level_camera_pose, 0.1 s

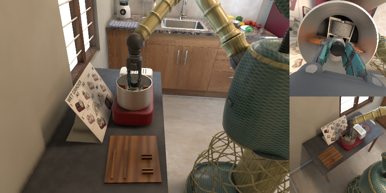R -32 569 986, 1 100 1, 99 -1 -11, 39. Base. Camera 803, 3 56 83, 100 -5 0
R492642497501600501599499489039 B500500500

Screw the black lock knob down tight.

R492642497501600501600499490035
